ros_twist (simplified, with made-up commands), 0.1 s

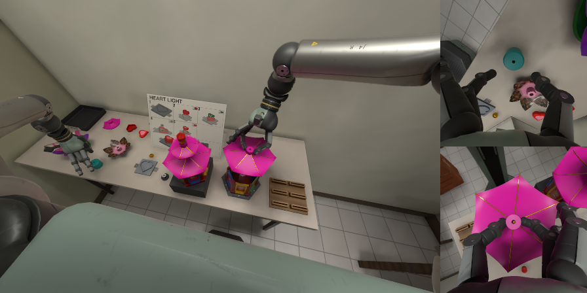R 452 -20 1065, -53 20 -83, 32 95 2, 20, tips 0 -20 144, 23 78 144, 0 18 145, -23 77 145. L 371 753 865, -2 -2 -100, 79 61 -3, 62, tips 0 41 145, 23 -103 129, 0 -39 147, -23 -103 129. Base. Head 13 53. Camera 127 20 1498, 58 13 -81, 22 -98 0

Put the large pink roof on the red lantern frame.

right_twist: {linear: {x: 0.003, y: 0.002, z: -0.020}, angular: {x: 0.00, y: 0.00, z: 0.00}}
right_gripper: {position: 0.005}
right_thumb: {thumb_x: 0.000, thumb_y: 0.000, thumb_z: 0.000}
right_index: {index_x: 0.000, index_y: 0.000, index_z: 0.000}
right_middle: {middle_x: 0.000, middle_y: 0.000, middle_z: 0.000}
right_ring: {ring_x: 0.000, ring_y: 0.000, ring_z: 0.000}
left_twist: {linear: {x: 0.000, y: 0.000, z: 0.000}, angular: {x: 0.00, y: 0.00, z: 0.00}}
left_gripper: {position: 0.062}
left_thumb: {thumb_x: 0.000, thumb_y: 0.000, thumb_z: 0.000}
left_index: {index_x: 0.000, index_y: 0.000, index_z: 0.000}
left_middle: {middle_x: 0.000, middle_y: 0.000, middle_z: 0.000}
left_ring: {ring_x: 0.000, ring_y: 0.000, ring_z: 0.000}
cmd_vel: {linear: {x: 0.000, y: 0.000}, angular: {z: 0.00}}
head: {pan: 0.00, tilt: 0.00}
